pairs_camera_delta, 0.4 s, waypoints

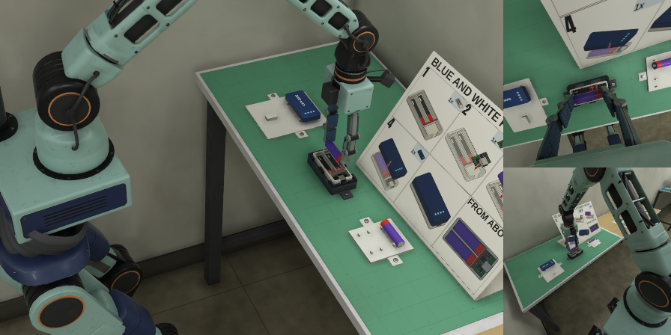R 185 -49 1730, -5 74 67, 41 63 -66, 62. Base. Camera 1204, 5 -74 -68

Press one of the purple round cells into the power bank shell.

position x=+0 y=+1 z=+4 rotation rx=+0.2 ry=+0.0 rz=+0.0 grip=-13
